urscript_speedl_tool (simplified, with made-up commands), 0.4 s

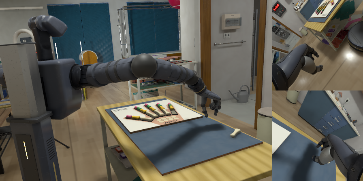R 341 385 1024, 3 100 -9, 97 0 26, 19, tips 15 23 124, 15 71 126, 7 43 74, -10 40 66, -21 39 59. L -703 300 1628, 0 100 0, -100 0 4, 20, tips 15 -23 125, 15 -71 126, 7 -44 74, -10 -41 66, -21 -39 60. Base. Camera 463, -2 23 97, 100 8 0

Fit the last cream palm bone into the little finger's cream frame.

right: speedl(in_tool([-0.189, 0.071, 0.029, 0.09, 0.15, 1.55]), a=5)
right: rq_move(203)
right: set_thumb([0.000, 0.000, 0.000])
right: set_index([0.000, 0.000, 0.000])
right: set_middle([0.000, 0.000, 0.000])
right: set_ring([0.000, 0.000, 0.000])
right: set_little([0.000, 0.000, 0.000])
left: speedl(in_tool([0.000, 0.000, 0.000, 0.00, 0.00, 0.00]), a=5)
left: rq_move(203)
left: set_thumb([0.000, 0.000, 0.000])
left: set_index([0.000, 0.000, 0.000])
left: set_middle([0.000, 0.000, 0.000])
left: set_ring([0.000, 0.000, 0.000])
left: set_little([0.000, 0.000, 0.000])
set_base([0.000, 0.000, 0.000])
